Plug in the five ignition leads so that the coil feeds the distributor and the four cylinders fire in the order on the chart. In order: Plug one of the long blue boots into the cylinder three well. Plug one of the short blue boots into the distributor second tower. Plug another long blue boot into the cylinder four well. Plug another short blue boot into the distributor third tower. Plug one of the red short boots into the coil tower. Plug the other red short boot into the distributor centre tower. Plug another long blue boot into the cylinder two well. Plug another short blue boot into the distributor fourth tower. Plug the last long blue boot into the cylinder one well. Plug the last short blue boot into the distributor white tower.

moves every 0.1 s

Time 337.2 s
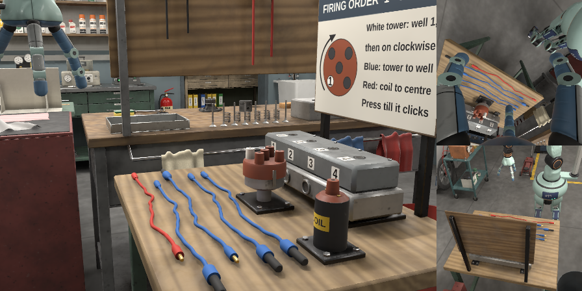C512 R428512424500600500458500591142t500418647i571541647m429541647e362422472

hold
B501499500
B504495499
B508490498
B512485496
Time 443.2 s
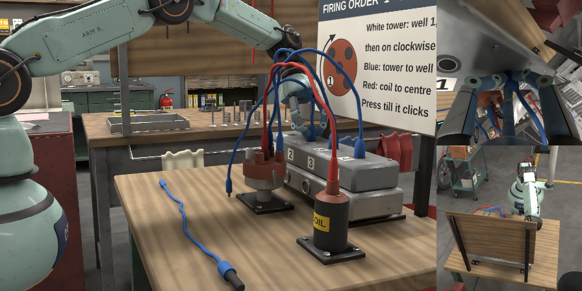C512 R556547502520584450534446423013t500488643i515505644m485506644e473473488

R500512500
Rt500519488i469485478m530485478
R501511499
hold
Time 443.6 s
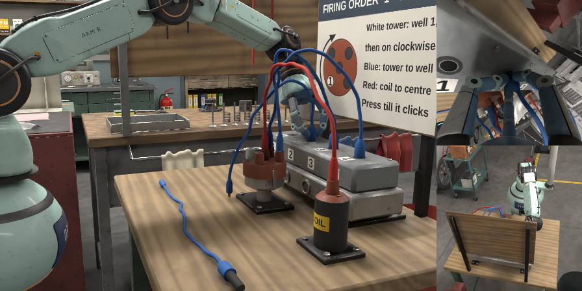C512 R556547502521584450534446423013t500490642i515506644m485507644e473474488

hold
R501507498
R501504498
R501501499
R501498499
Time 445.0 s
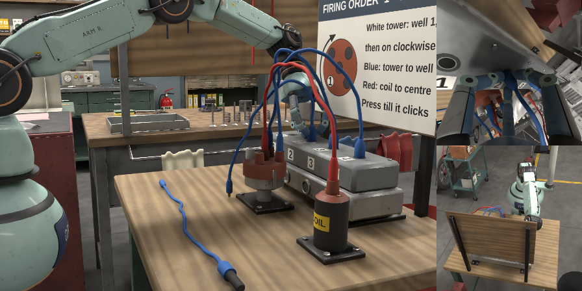C512 R556545502520584450534446423029t500479644i521509645m478510645e473473488

R497483507t500477502i515512502m485511502
R493478511t500487501m491507501
R482480514502500499500t500497501
R468488515504499499500m500501500
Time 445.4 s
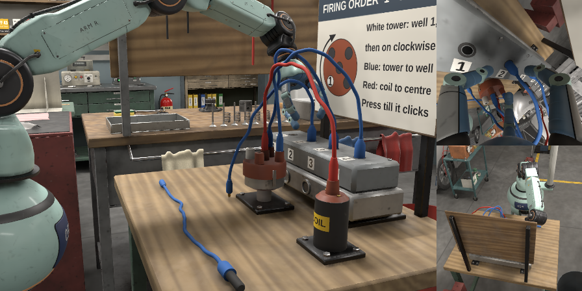C512 R550537507521585451534447422062t500461646i533519646m466519646e469468489

R454499514506498498500
R445509510508498497500
R441514503509498497500
R441515494509499498500
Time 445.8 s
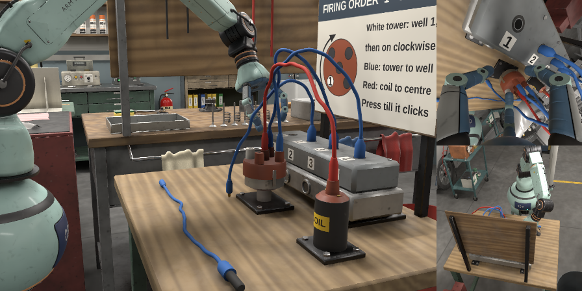C512 R530541511527588461534453418061t500461647i534519647m466519646e454448485

R444515482509499498500
R449515472509498498500
R452517464509498498500
R458520461508498499500
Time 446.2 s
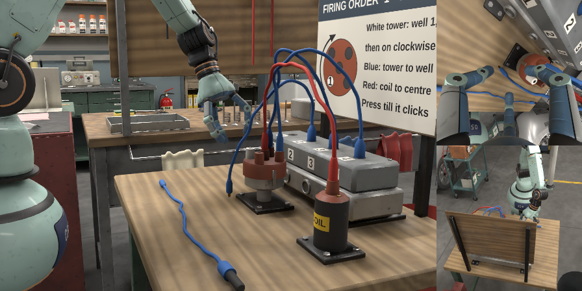C512 R505549498533591475535464413061t500461647i534519647m466519646e440433473

R473525468505499500500
R490529478503500500500
R501528488
R505522493
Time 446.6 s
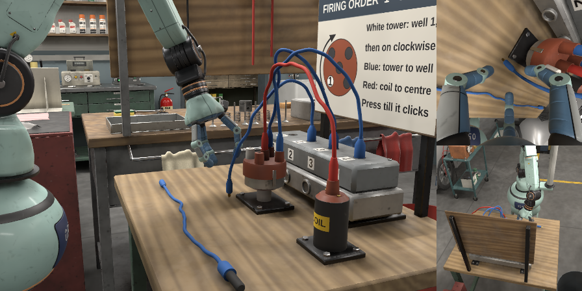C512 R501559490533592479535467412061t500461647i534519647m466519646e441432470

R504512497
hold
hold
R504513497t500506500i495497500m505497500
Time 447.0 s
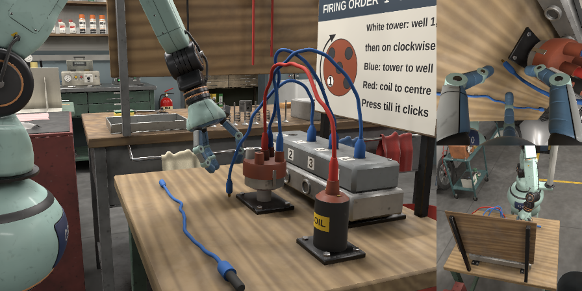C512 R502562489533592479535467412061t500461647i534519647m466519646e443433471

R509525494t500512500i490494500m510494500
R510525494t500512500i490494500m510494500
R507519496t500512500i489494500m510494500
R504512497t500512500i489494500m510494500
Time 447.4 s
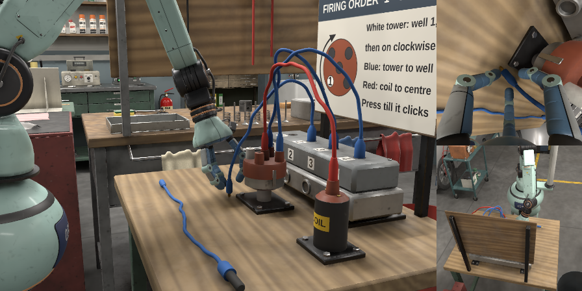C512 R506573487533592479535467412033t500476647i522512647m478513647e450439474

R502507498t500512500i489494500m510494500
Rt500505500i493496500m510495500
R500501500t500505500i495497500m505498500
Rt500501499i499499499m501500499
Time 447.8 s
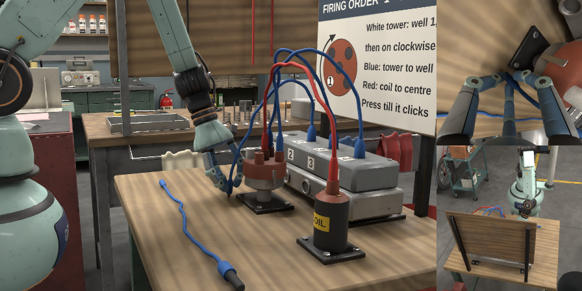C512 R506574487533592479535467412016t500485647i514508647m486508647e452440475

R500500500t500506497i493496496m506496496
R500497500t500510495i487493492m512493492
R500493500t500510495i486493492m514492492
R500489500m513494493
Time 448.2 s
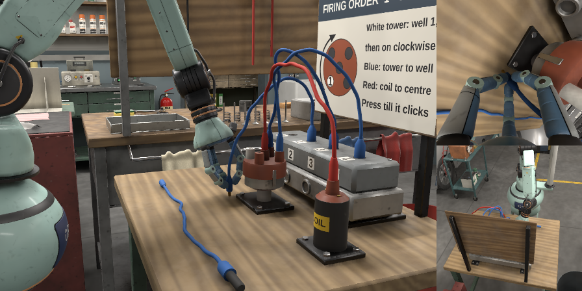C512 R506572487533592479535467412010t500489645i512506645m487506645e451440474

R500485500t500507497
R500481500m513495493
R500477500i486495493m514495493
R500477500t500507496
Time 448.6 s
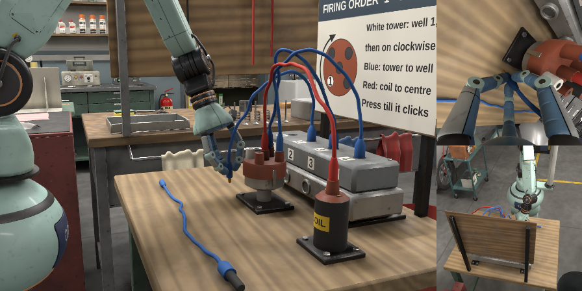C512 R506563487533592479535468412010t500489645i512506645m487507645e446435471

R500480500
R501489500t500508496i485494492m515494492
R501497500
Ri484494492m516494492
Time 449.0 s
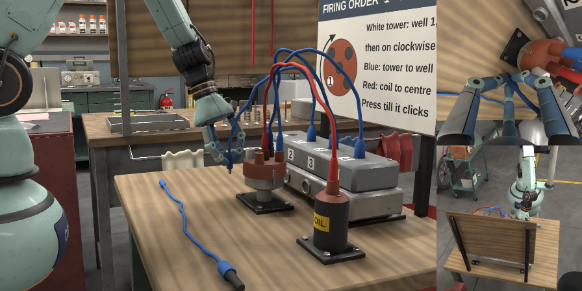C512 R506559487533592479535467412010t500489645i512506645m487507645e443433469

Rt500508496
R499499499500500501500t500510494i481492489m519492489
R496498495500495504500t500515491i476489484m525489484
R493497490500489507500i475489483m526489483
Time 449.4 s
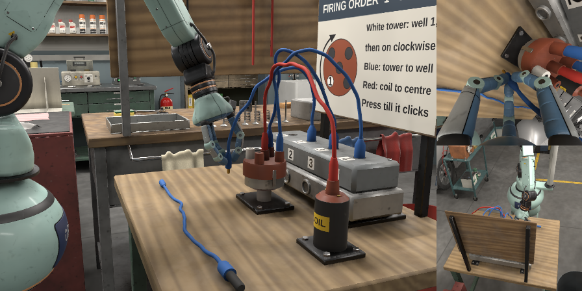C512 R505558485531593481541469414008t500492644i512506645m488506645e442432468

R491496485500486509500i474489483
R489495483500486510500i474489482
R486495481500487509500
R485495479501487508500i474490482m526490483
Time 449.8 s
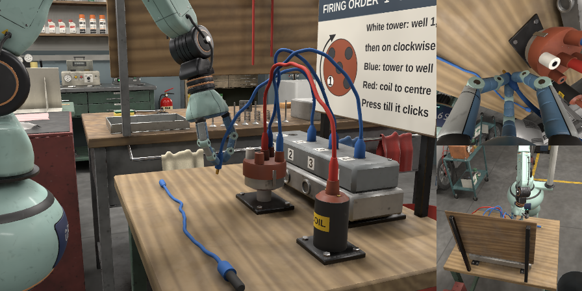C512 R499556478521597487562476425008t500492644i512506645m488507645e439429462

R486494478502488507500
R488493480503488506500
R490493481503488505500
R492493482504487503500
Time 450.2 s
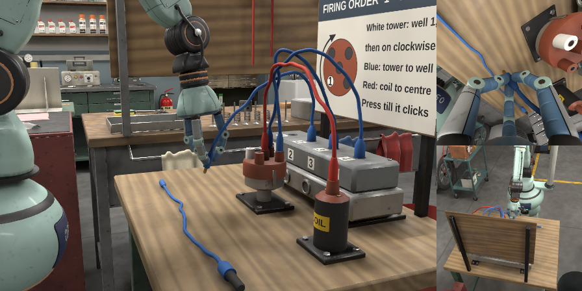C512 R494554469515599495576485437008t500492644i512506645m488507645e433425456

R495492485504487502500t500512493i473490481m527490482
R499491488504487500500
R504491491504487498500
R508490493504486497500
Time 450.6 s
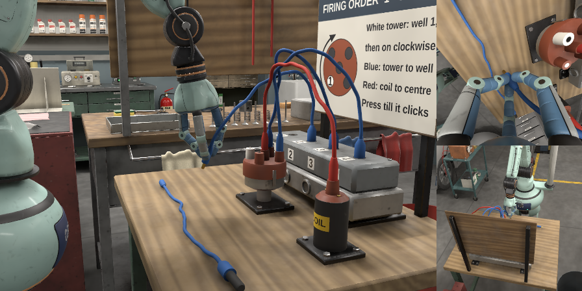C512 R494550465516599504587488452008t500492644i512506645m488507645e428423451

R510489495504485496500
R512489497504484494500t500511494i472490481m528490481
R515489500503484492500
R517488502502484491500
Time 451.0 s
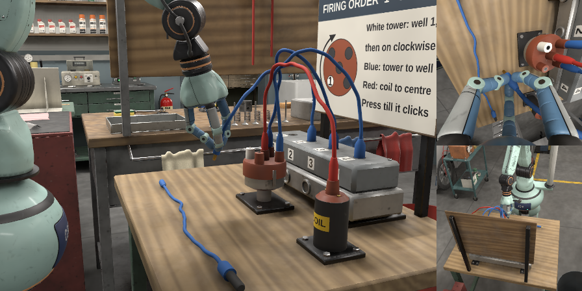C512 R500545464524596514594481473008t500492644i512506645m488507645e426422449

R519488503502483491500
R521488504501482490500
R522488504500482489500t500510494i472490480m528491482
R522488505499483488500
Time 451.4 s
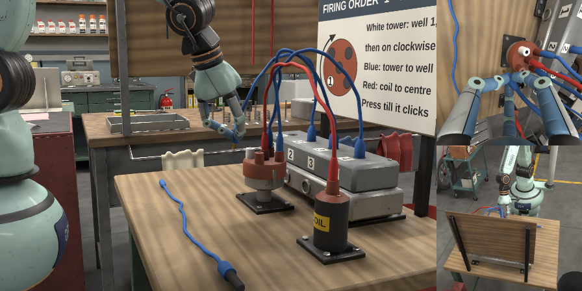C512 R508540466532592522595469494008t500492644i512506645m488507645e426422449

R522488506499483488500
R521490506498483488500
R518495504497483489500
R514499503496484490500t500509495i471491480
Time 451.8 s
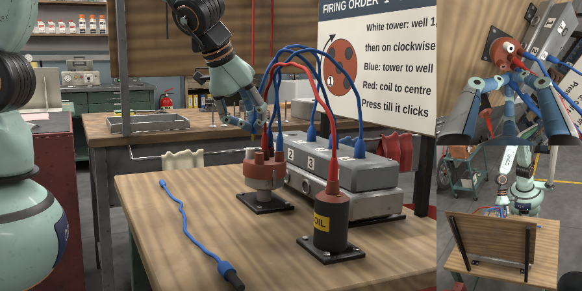C512 R518536469542586529585452522008t500492644i512506645m488507645e429423448

R510504503495484491500
R506508502495485492500
R503510501497491495500m528492482
R501510500
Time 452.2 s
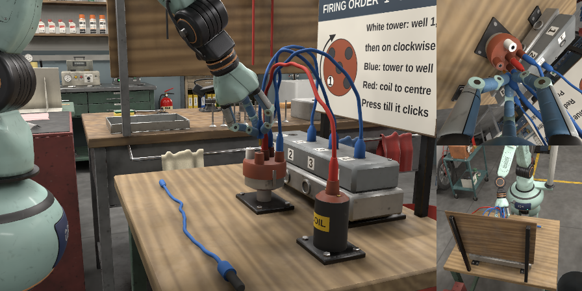C512 R521539469544584531575446538008t500492644i512507645m488507645e433424448

R500507500t499508496
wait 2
Rm528493482
Ri471491480
hold
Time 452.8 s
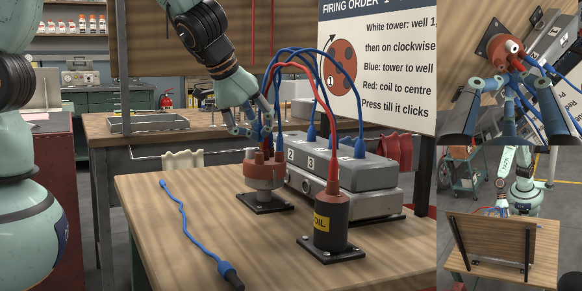C512 R521540469544584531575446538008t500492644i512507645m488507645e434425448

R499502502498500502500
R499503503496500503500t499507496
R500503503t499507496i471492480
R500503501499500501500t499507496
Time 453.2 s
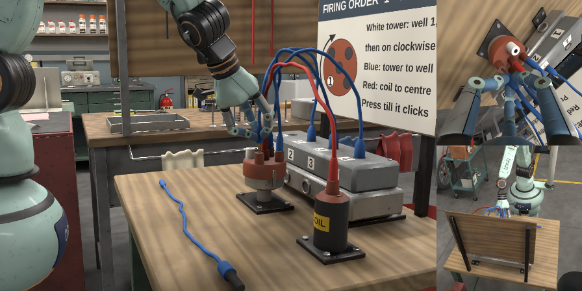C512 R521541470542586529576449540008t500491644i512507645m488507645e434425449

R500503500t499507497
R500503500t499507497m529493482
R500504500t499507497
R499505500t499507496
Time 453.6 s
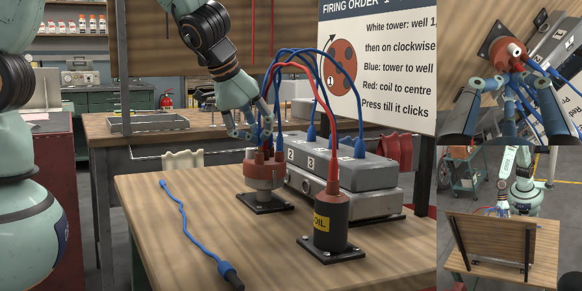C512 R521543470542586528577450540008t500492644i512507645m488507645e436425449

Rt499506497
R500501500t499506497
Rt499506497m529493481
Rt499506497
Rt499506497i471492480
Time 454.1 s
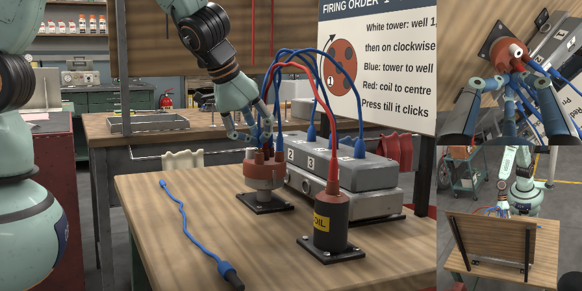C512 R520543470542586528577450540008t500492644i512507645m488507645e436426449

R500501501t499505497
R500504501t499505497
R500507500t499505497
R500509500
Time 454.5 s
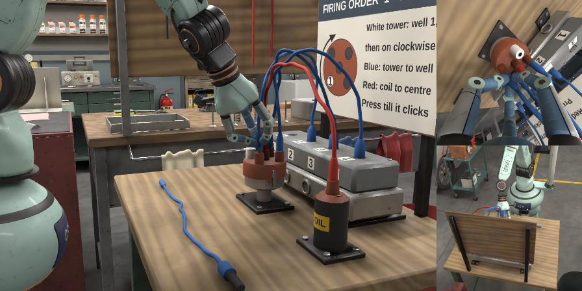C512 R520545470542586528577450540008t500492644i512507645m488508645e437426449

R500510500t499505498i471493480m529494481
R500511500t499504498
R500511501t499504498
R501510501t499503499
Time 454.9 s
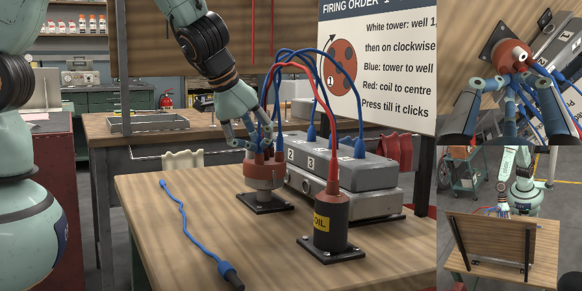C512 R520547470542586529576449540008t500493643i512509645m488509645e439427449

R501509501t499503499
R501509501t500512492i477484483m523484484
Ri477484484
hold
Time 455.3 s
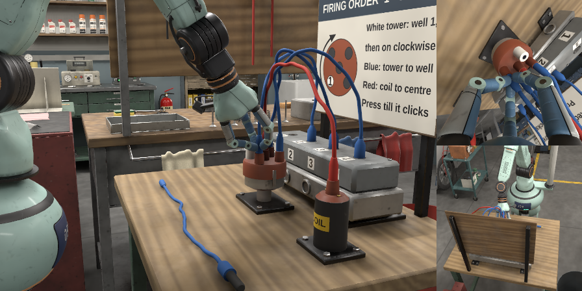C512 R520548470543586529576449540006t500495642i512507645m488510644e439427449

Rt500510494m523484485
R501507502
R501505502
R501502502
R501500502
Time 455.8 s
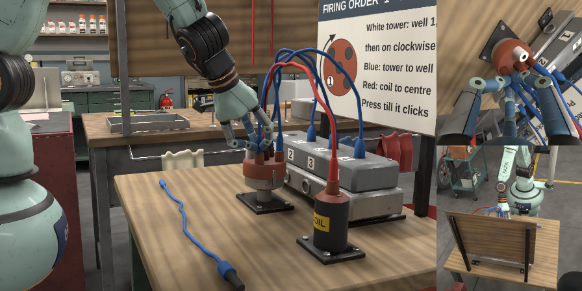C512 R520547470542586528576449540006t500495642i512506645m488509644e439427449

R501498502
hold
R500499501t500513492i477490485m524487485
hold
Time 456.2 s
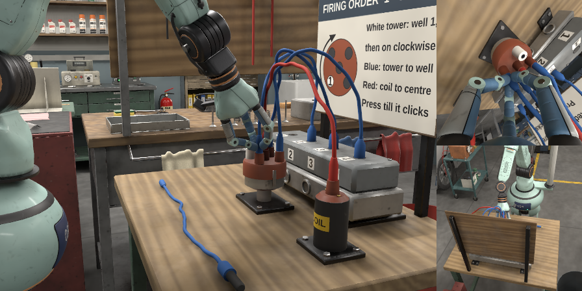C512 R521547470542586528577450540006t500493643i512504645m487507645e439427449

hold
R500501501t500507496i488495493m513493493
Rt500500499i499500500m501500500
Rt500498500i502501500m498501500
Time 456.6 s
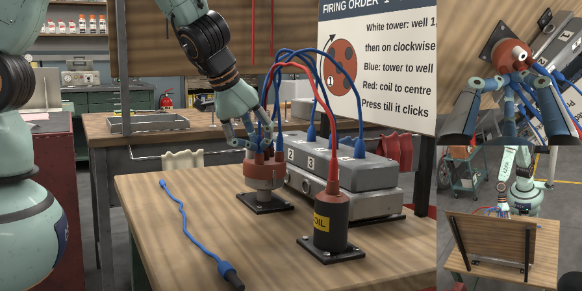C512 R521547470542586528577450540008t500493643i513505646m487508646e439427449

R500500501t500496500i503502500m497502500
R499496500i503502499m497501499
R498490499
R494481496t500499500
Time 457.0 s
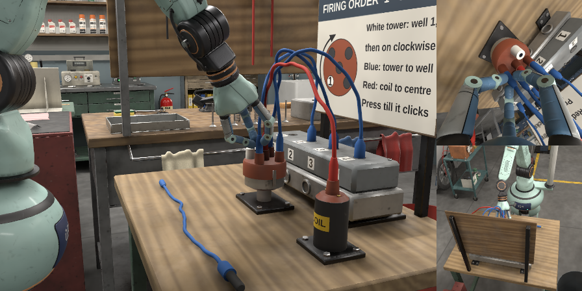C512 R520544470542586528577450540016t500489643i516507645m483509645e437426449

R491475494t500496502i501501501m500500501
R491477494t500494502i501502501
R494483495t500493502i501502501m500501501
R497491497t500495502i501502501
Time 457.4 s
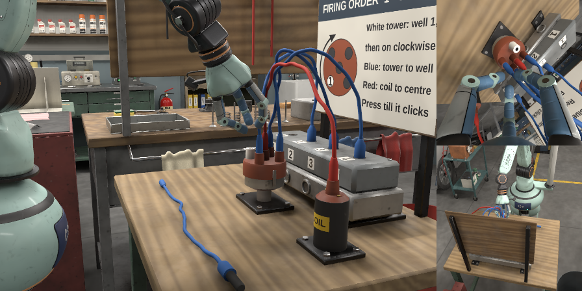C512 R516535467542586528577450540021t500482645i517509646m483510646e427422448

Ri501502501
Rt500498501m499500501
hold
R500500499499499500500t500493500i505503500m494503500
R499502494494493501500t500482500i516509500m485509500
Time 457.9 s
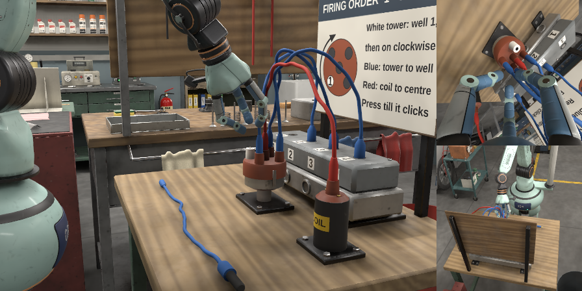C512 R516535467542587528576450541026t500478646i518510647m481510647e426422448

R497505487488487503500t500477500i520512500m480512500
R495508479484486504500t500483500
R493509473483487505500
R492510471482487506500
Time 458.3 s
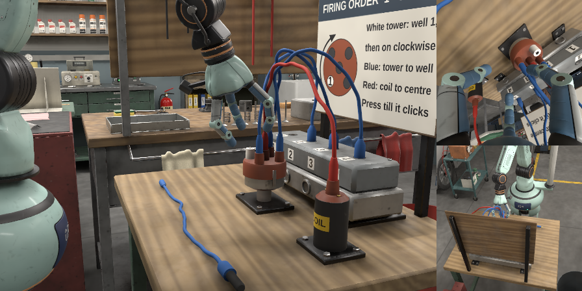C512 R514538458532593516568465564070t500456647i537522647m463522647e428423448

R492511470480486507500
R492511471479486507500
R492512471478486507500
R492512471478486507500
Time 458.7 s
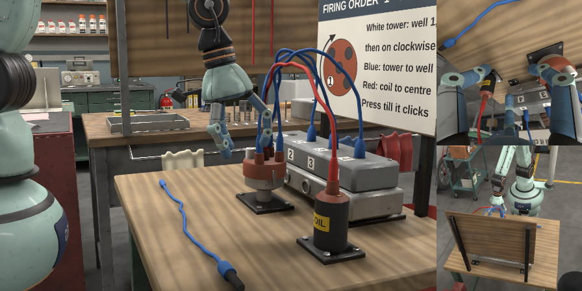C512 R510542446522597496556490582072t500456647i538522647m462522647e432424448

R492511472478485506500
R492512472477484507500
R491512472477485507500
R491512472478485507500
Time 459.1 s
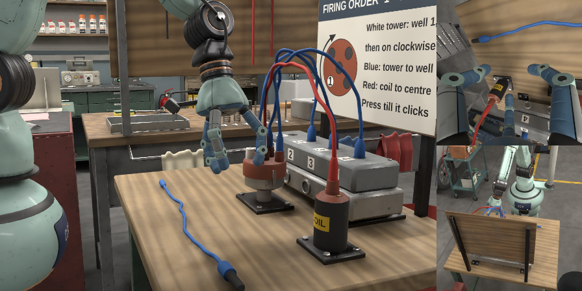C512 R506548431516592465533528590073t500456647i538522647m462522647e438426449

R491513472478483507500
R490514471478483507500
R489514470480483507500
R490516469481483508500
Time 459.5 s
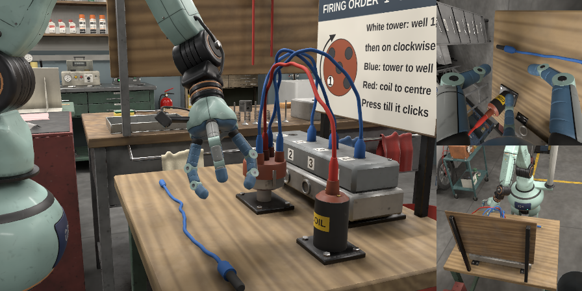C512 R502553418519580443506557582073t500456647i538522647m462522647e445430451

R491521469482483508500
R495528474485482508500
R498532480488482508500
R499529487493488505500
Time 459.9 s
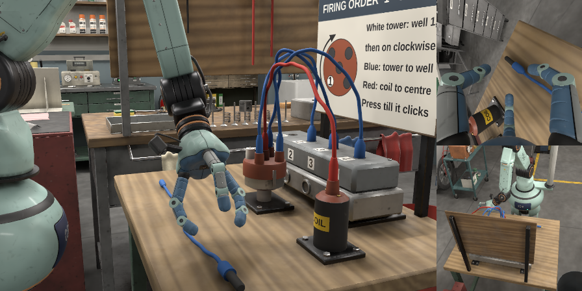C512 R501562407526569433481572567073t500456647i538522647m462522647e458439449

R500522493
R500513497
R500505499
hold
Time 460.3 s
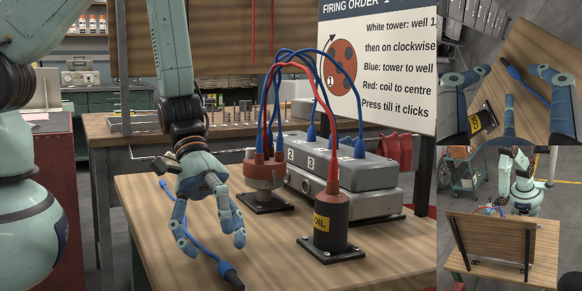C512 R501570404529567432475574563073t500456647i538522647m462522647e464444449

hold
R503510494500501500500t500512500i490494500m510494500
R505519489500502500500
R505520490t500512500i490494500m511494500
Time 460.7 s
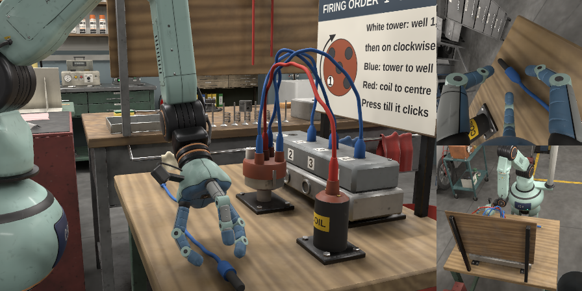C512 R502574402527567431476574563057t500464647i532519647m468519647e468447447

R504516493500501500500t500512500i489494500m511494500
R501511496t500512500i489494500m511494500
R500508498t500512500i489496500m511496500
R501505498t500501499i497502500m503502500
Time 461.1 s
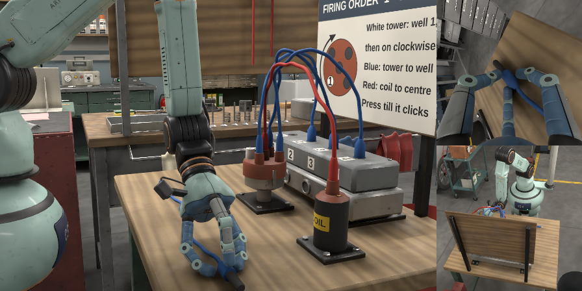C512 R503579400527567431477574563026t500479647i520508646m480508646e471451446

Rt500505498i494500498m507500498
Rt500505498i495500498m506500498
Rt500506498i494500498
R500498500t500506498i493500498m506499498
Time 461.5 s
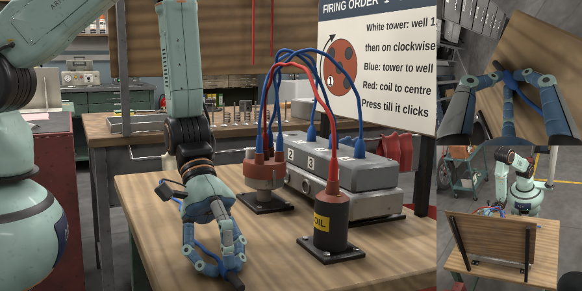C512 R503579399527567431477574563020t500481646i517506644m484507645e472452446

R500494500t500507498i492499498m507499498
R500490500t500506498i492497497m509497497
R500486500t500504498i490495495m510495495
R500480500t500504498i489494495m512494494
